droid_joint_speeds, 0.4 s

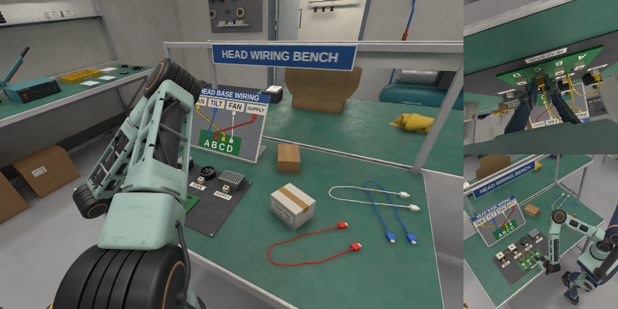R joints -26 66 52 125 -119 88 154, 358 360 844, 76 3 -65, -2 100 2, 17. Torso joints 369. Base. Camera -6 -178 1408, 69 46 -56, 51 -86 -8

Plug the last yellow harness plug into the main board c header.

[0.00, 0.00, -0.01, 0.01, -0.01, 0.01, 0.01, 0.77, 0.001, 0.000, 0.000, 0.000]
